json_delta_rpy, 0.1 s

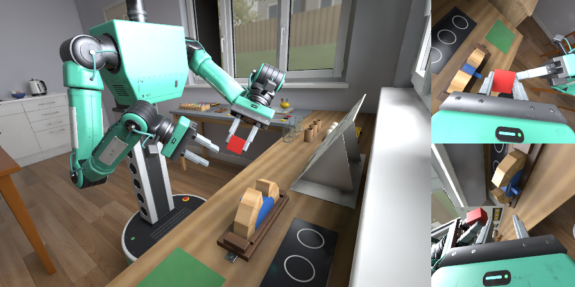R 523 -182 191, 60 53 -60, -53 -30 -79, 44. L 586 -136 222, -12 -67 -73, -88 -27 40, 39. Base. Camera 867 -570 430, -59 72 -37, 79 61 -8

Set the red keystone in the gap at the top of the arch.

{"right": {"position": {"x": 1.3, "y": 1.6, "z": -4.5}, "rotation": {"roll": -3.7, "pitch": -1.5, "yaw": 1.2}}, "left": {"position": {"x": 4.0, "y": -0.7, "z": -3.6}, "rotation": {"roll": 2.1, "pitch": -1.0, "yaw": -1.0}, "grip": 0.01}}
